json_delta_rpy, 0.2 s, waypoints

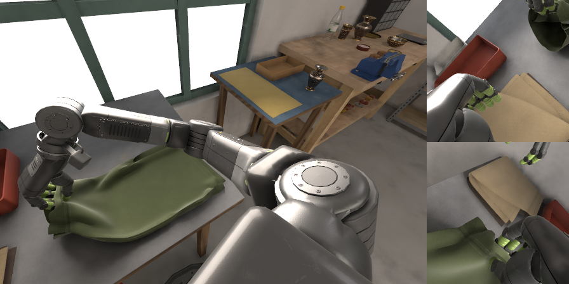R 468 22 112, 0 -3 -100, 6 100 -3, 0, tips 17 46 120, 22 61 125, 4 61 125, -13 57 122, -28 58 109. L 413 312 151, 0 0 -100, -87 50 0, 62, tips 15 -9 125, 21 -85 126, 4 -86 125, -12 -86 122, -28 -88 109. Base. Head -48 45. Camera 85 -59 556, 41 -53 -74, -74 -67 6

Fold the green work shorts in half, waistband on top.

{"right": {"position": {"x": -0.7, "y": -13.6, "z": 19.6}, "rotation": {"roll": 1.2, "pitch": 0.0, "yaw": 0.0}, "thumb": {"thumb_x": 3.2, "thumb_y": 27.1, "thumb_z": -16.3}, "index": {"index_x": -2.3, "index_y": -21.8, "index_z": -9.1}, "middle": {"middle_x": 0.1, "middle_y": -10.2, "middle_z": -4.3}, "ring": {"ring_x": 0.1, "ring_y": 0.2, "ring_z": -0.5}, "little": {"little_x": -0.1, "little_y": -0.2, "little_z": 0.0}}, "left": {"position": {"x": 0.1, "y": 0.1, "z": -0.1}, "thumb": {"thumb_x": 0.2, "thumb_y": 0.6, "thumb_z": -0.1}, "index": {"index_x": 0.8, "index_y": -0.1, "index_z": 0.0}, "middle": {"middle_x": 0.0, "middle_y": 0.2, "middle_z": 0.0}, "ring": {"ring_x": 0.0, "ring_y": -0.6, "ring_z": 0.0}, "little": {"little_x": 0.0, "little_y": -0.6, "little_z": 0.1}}, "base": {"forward": 0.0, "left": 0.1, "turn_left": 0.0}}
